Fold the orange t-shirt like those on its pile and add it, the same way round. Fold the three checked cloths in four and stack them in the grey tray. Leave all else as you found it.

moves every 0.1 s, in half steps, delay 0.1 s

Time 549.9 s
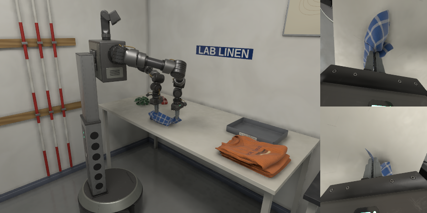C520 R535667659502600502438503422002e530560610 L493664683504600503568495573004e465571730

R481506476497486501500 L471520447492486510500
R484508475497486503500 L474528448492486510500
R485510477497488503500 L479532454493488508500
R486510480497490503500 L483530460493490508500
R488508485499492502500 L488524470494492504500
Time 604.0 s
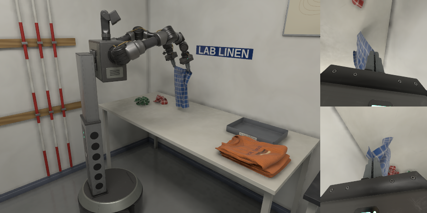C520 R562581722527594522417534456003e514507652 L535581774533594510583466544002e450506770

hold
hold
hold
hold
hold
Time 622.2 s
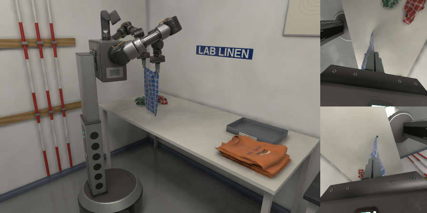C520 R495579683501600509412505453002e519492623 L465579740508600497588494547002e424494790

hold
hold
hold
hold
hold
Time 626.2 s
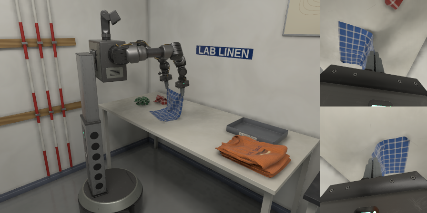C520 R551634701507599512412512453002e525537642 L520633760514599499588488546002e456538771

R526526510 L527526508
R517516506 L517518506
R506508502501500498500 L508506503501500498500
hold
hold
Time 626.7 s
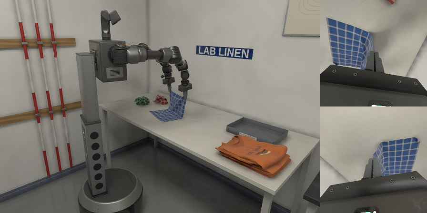C520 R556639703508599512413513453002e524541646 L525639762515599500588487546002e459542767

hold
hold
hold
hold
hold
R496502501501502498500 L496502499501500498500
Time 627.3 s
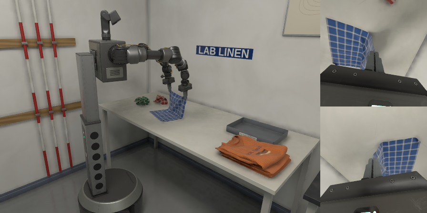C520 R556639703509599512413513453002e524540645 L525638762515599500588486546002e458542768

R490504498501502496500 L492506497503500497500
R481510495504502495500 L485510494504500495500
R474514490505500491500 L477516492505500493500
R465522485504502489500 L469522491506502489500
R459526485505502487500 L463526491509502488500
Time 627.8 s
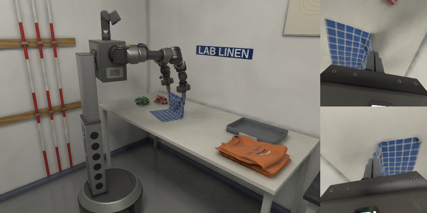C520 R551641701514598515413519455002e526541640 L521641761520598503587481546002e455542773

R454530485505502487500 L461528490509502488500
R456530486507502488500 L462530488509502488500
R459532485507502488500e504514489 L464532487507502488500
R461534484507502488500e502518490 L464534487507502488500e482518521
R461536486507502488500 L464534487507502488500e483518517
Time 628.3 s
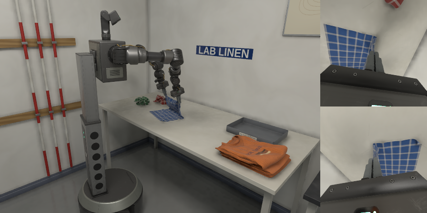C520 R542648698524595518415530457002e527544636 L513648758529595509585470543002e451545779

R461536486507502488500 L464536489507502488500e484522513
R461540484505502487500 L464540487504502489500
R463540484505502487500e496546492 L466540488505502487500
R462540486507502488500e494556487 L466540488507502488500e477544515
R464540487507502488500e494556487 L466542488507502488500e471554515
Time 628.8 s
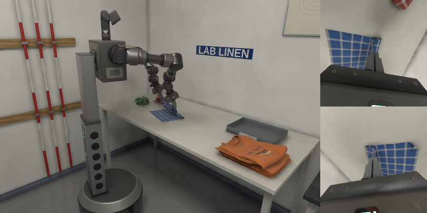C520 R532658695535591522418541460002e527554634 L504658756539591513582459540002e445553783

R465542485507502488500 L467540486507502488500e472554513
R467542486506502489500 L468540488507502488500
R466542488506502489500e488554493 L468540488507502488500
R468542488507500488500e486562486 L468542488505500487500e472550507
R469544486505500487500e483562487 L468542488504500489500e465558508
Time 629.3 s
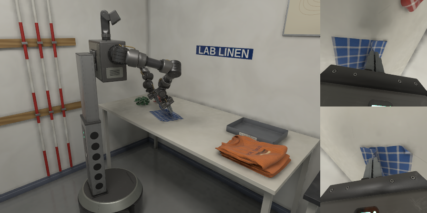C520 R525667692542587526421549464002e525563633 L497666753547587516579450536002e441562785

R471544487505500487500e483552494 L470542489504500489500e464556504
R474540490506500489500 L474538488506500489500e468552501
R477536492505500491500e485538494 L476534491506500489500e470546502
R483526494505500493500e490534488 L484524492e476534502
R489516494e493528485 L489514494502500494500
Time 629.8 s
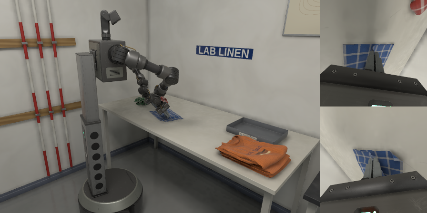C520 R518677689550581529426558466002e520577631 L490676750554581520574442534002e432577786

L497506497
R500502500
hold
hold
hold
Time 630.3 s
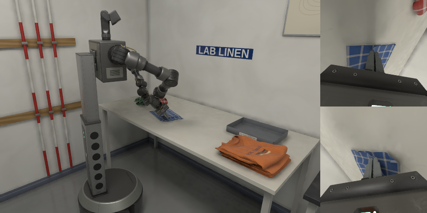C520 R518678689551581530426559466002e520579630 L490677750556581520573441534002e432578786

hold
R498502499499500502500
R497504503496500505500
R493506508491500512500 L497500501
R490510511489500517500 L496502501
R487512512485502522500 L492504499
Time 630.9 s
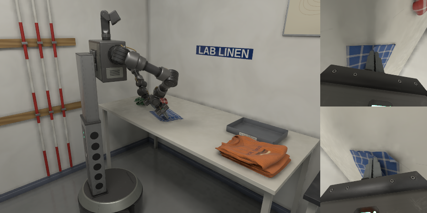C520 R517678690548583528425555465002e519579631 L490677750556581520573441534002e432578786

R485514512484502526500 L491504497e489510502
R485512512481502529500 L491504497e481514506
R485514507481502529500 L490504498e479516505
R486510503481502529500 L489506496
R487510500483500528500 L487506495
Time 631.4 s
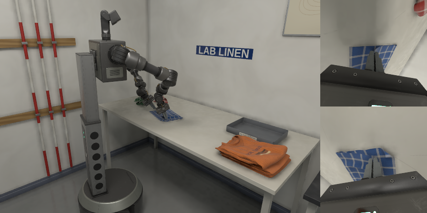C520 R514681692530594516415533460002e518579635 L488678750555581520573441534002e429580787

R492506497487500525500 L488506493
R494504493489500517500 L488506493
R492502486495502509500 L486506493
R491502478 L484508492503500499500
R489502472499500502500 L482508491
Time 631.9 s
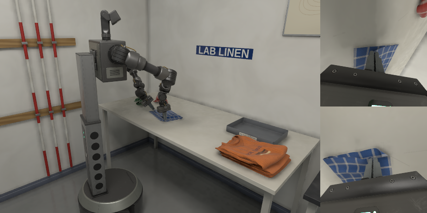C520 R512683691513599506410514458002e517579637 L484679748556581520573441534002e428582787

R489502472500500500500 L484506490503498499500
R487502476505500493500 L488504493503498499500
R489500483509500482500 L488506493
R490498488512500474500e500508487 L489506494503500499500
R491498490513500471500e499510491 L488504493e492512497
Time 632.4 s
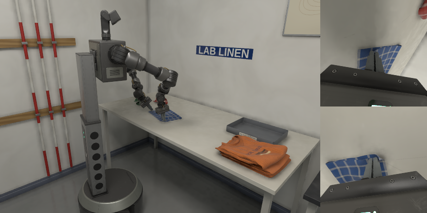C520 R509683686517598508411519459002e518580633 L481681747556580522572440534002e427583786

R493498491515500469500 L489504494503500499500e487514500
R493498491515500469500 L489504496e485516501
R492496493515500471500 L493502495501498498500
R494496493511500476500 L493500495501498498500
R496496494506500483500 L495500496
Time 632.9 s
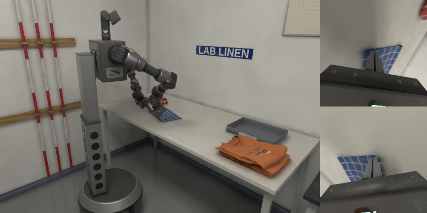C520 R507683684542589520419546463002e516585631 L479682745556579524572439534002e425586785

R499498497504500489500
R500500500505500493500
R500500500
hold
hold
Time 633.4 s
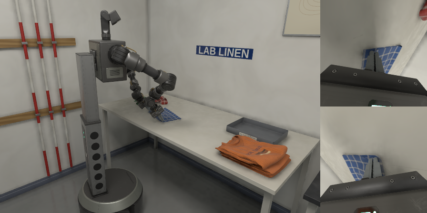C520 R507682683548585523423553464002e516586631 L478682745557579524571438534002e425587785

hold
R498498499501500498500 L496498499
R496498499501500496500 L494496498
R491496497503500492500 L488494498
R489496496504500489500 L484494496
R487498495 L483496494
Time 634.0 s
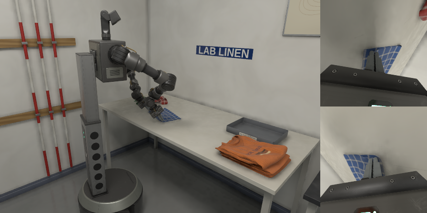C520 R506682683551583524425556465002e515587631 L477681745557579524571438534002e425586786

R491500497502500494500 L483500494
R494502498 L487504495
R496502499 L491506497
hold
R498500499
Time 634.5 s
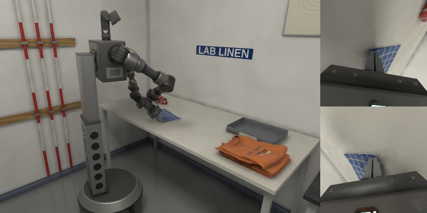C520 R504682682553581525427559466002e514589631 L474682744557579524571438534002e425586786

hold
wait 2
R500500500500500500510 L500500500500500500510
R502500501500500500505 L502500501500500500505
R506500502500500500506 L504500501500500500508
R509498503 L508498503
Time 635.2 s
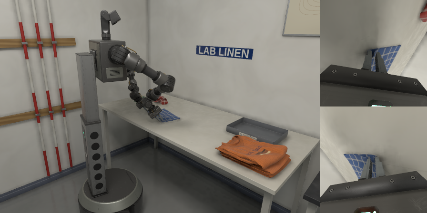C520 R504682682553581524426559466005e514589631 L474682744557579524571438534010e425586786

R511496504500500500519 L509496503500500500514
R509492505 L511492504
R508490503500500500504 L506490502500500500505
R500484500 L501484503
R493480495e503500492 L492480499
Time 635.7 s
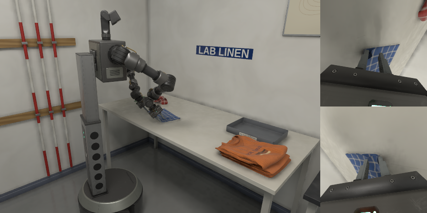C520 R506681683553581524426559466028e515588631 L476680744557579524571438534029e424586786

R482472491 L481472493
R478464490 L477466487502502501500
R479466494501506503500 L483466487502510505500
R485470501504514508500e471546485 L497468490502518511500
R483478511506522513500e479516533 L512474496503526516500e480492518
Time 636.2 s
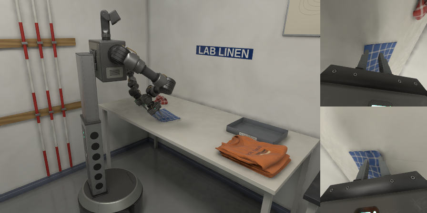C520 R502673682552582524425558468028e513592626 L472673743556580523574439530029e422584789

R480480518505526515500e500448598 L522478497502532518500e498484510
R484480522503528514500e506420617 L533480497503536520500
R486482520503530514503e501424601 L539480497503536522503
R480484520503530514500e495452571 L545480493504536523500
R477484523505530515500e493464555 L548480492504536523500
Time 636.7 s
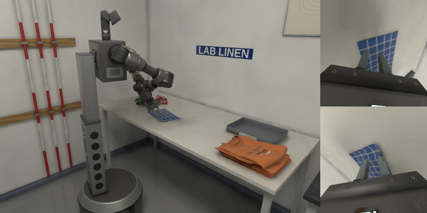C520 R498669686547586517414549487028e512584642 L478668742548587511587452507030e423579791

R474486525505528517500e490468545 L548484492504536523500
R473488526505528517500e491468542 L546488496504536523500
R473490528505530517500e493468538 L542490496503534520500
R473492528506532519500e494468534 L537492497503534520500
R475492527508536520500e496468528 L533494497501532520500
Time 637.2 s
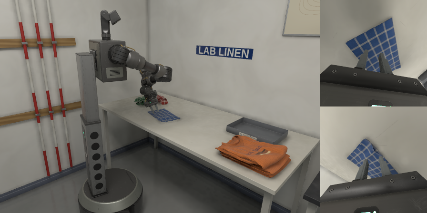C520 R492666692539591511408538511031e510576653 L489665740533594502592468479032e436570786

R473494526508536520503e497468526 L532496495504532518503
R473494526508536520500e496470524 L532496495504530518500
R471494528507536522500e497472520 L531496496504530518500
R470494529507536522500e498484512 L530496498504532518500
R469494531507536522500e496500505 L530496498502532518500
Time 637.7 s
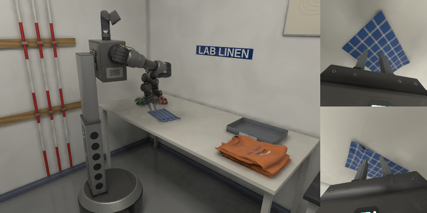C520 R485664700525597507412519543034e509568660 L497664739517599498587484452035e448564777

R469496533508536520500e496508501 L530496498504532518500
R469496533508536520500 L529498498504530518500
R470498529508532520500 L527496497503528516500
R473498526506530517500 L522498497503524516500
R482498521506522513500 L515498499502518511500
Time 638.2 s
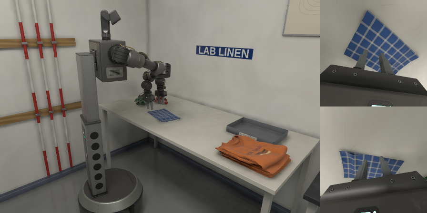C520 R478664707511599508425503567034e507571660 L504663739502600498574497433035e457561764

R486498516504514508500 L511500500502512507500
L506500502501506503500
R497500503
hold
hold
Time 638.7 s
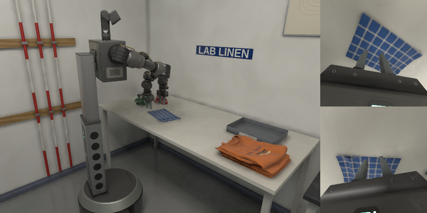C520 R476664709508599509430500571034e507572660 L505664739499600499570500429035e460560760

hold
B501500496
B504500485
B508500468
R503500497499502502500 L503500497 B512499450
B515499437
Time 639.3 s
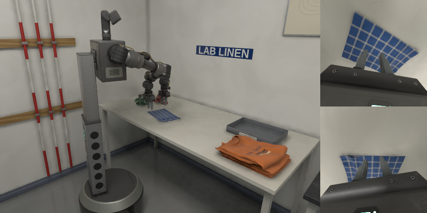C520 R483663704509599508436500577034e510572652 L514663731499600499564499423035e470560756

L507500494 B517499431
L501500496500502500500 B518499430
B517499434
B514499445
R497500501501500498500 B510500460
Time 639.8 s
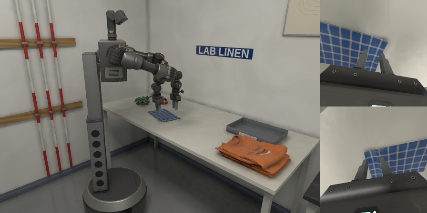C520 R500664684510599506456499590034e514572628 L537664703499600499544500410035e499560738

B505500479
L497498503500498500500
R496498505 L496498505
hold
L499500502
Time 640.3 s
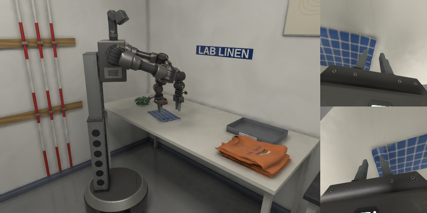C520 R502664681511599506459500591034e514572624 L539663699499600499542500409035e504560735

hold
hold
hold
hold
R500504500 L500504500
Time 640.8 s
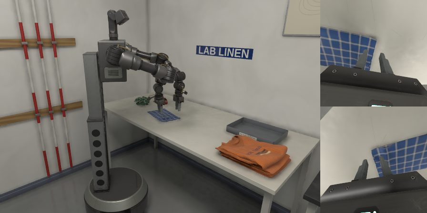C520 R502664681511599506459499591034e514572624 L539663699498600499542500409035e504560735

R504512501502500501500 L502512501502500501500
R508526501503498503500 L506526500504500501500
R513536500504498506497 L508538501508498503497
R515544501506498507500 L508548501509498505500
R516550502508498507500 L509552503511498506500
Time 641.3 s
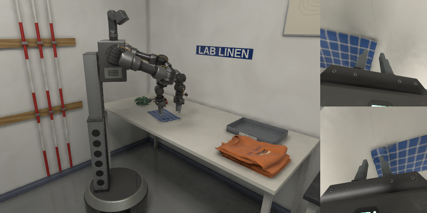C520 R504670681508599508458496591031e513576622 L541670699496600503542504409031e503565727

R512548502510496508500 L508550503511498504500
R508544503510496508500 L506544502509496503500
R504536501 L502538501
R500532500 L502532501504498499500
R499528502502500501497 L499528502503500499497
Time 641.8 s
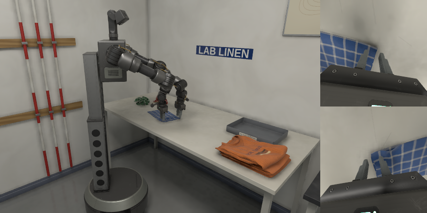C520 R506679681503599514457489589031e512581618 L542679699493599508544510411032e498575712

R499524502 L500524500
R500518500e496504505 L502518501
R500512500 L503512499
R500506500 L501508498e498502499
R500504500 Le505496508
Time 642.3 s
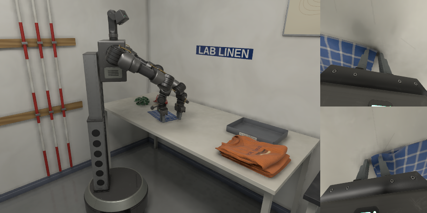C520 R506684681503599514457488589028e510584619 L542684699493599509544511411029e493582704

R500502500
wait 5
L499502502
hold
hold
R499502502502500501496 L499502504502500501495
R498502506504500501491 L498502506504500501490
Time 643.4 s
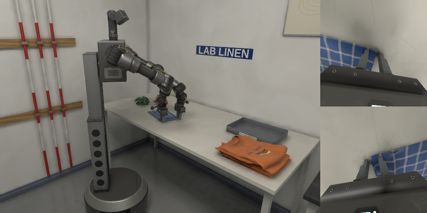C520 R506684681503599514457489589028e510584619 L542684699494599509544511411029e494581705

R497502508505500504500 L495502507506500502500
R495502507507500505495 L495500507503500503489
R495500509507500505500 L493500506503500503500
R495500507506500502493 L496500505502500501493
R495500509504500501493 L497500503502500501493
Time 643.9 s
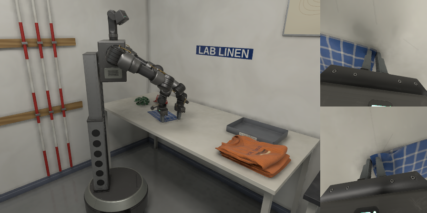C520 R505684682501598518457485589015e510585617 L541684701492599511544514411014e493582703

R496502505502500501500 L496500505502500501500e504494506
Le501498503
L496502505502500501500
L497504503
R500502500
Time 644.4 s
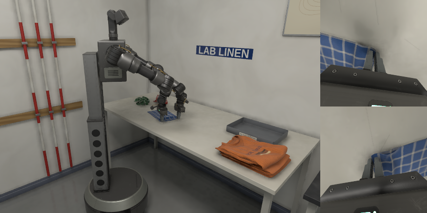C520 R505684684500598520457482588007e510585617 L541684701492599513544515411007e494581704

hold
hold
R500500500
L497500501
R500498500
R500498500 L500498500
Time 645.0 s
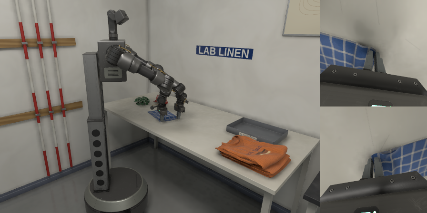C520 R505684684500598520457482588007e510585617 L540683701492599513544516411007e494580704

hold
R502496501500500500495 L500498500
R502490501 L497492501
R500486500 L499486502500500500490
R501488498 L502488501
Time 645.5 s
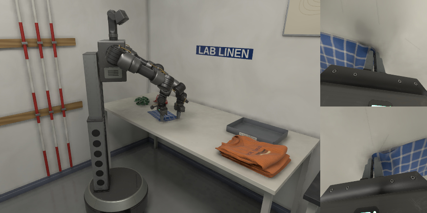C520 R505683684500598520457482588003e510584617 L540683701492599513544516411005e495579705

L501494498
hold
hold
hold
hold
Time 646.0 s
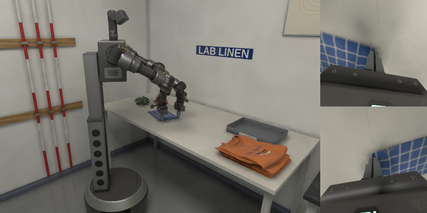C520 R505681684500598520457483589002e511583616 L540681701492599513544516411002e496577707

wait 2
R497494503498498499500 L493496506498498499500
R493486506497496497500 L488488510496496499500e517482564
R488470510492494493500 L482470519491492495500e526468620
R484456515489490490500 L478454524488490493500e518460649
R481440517486486486500 L476436530483488489500
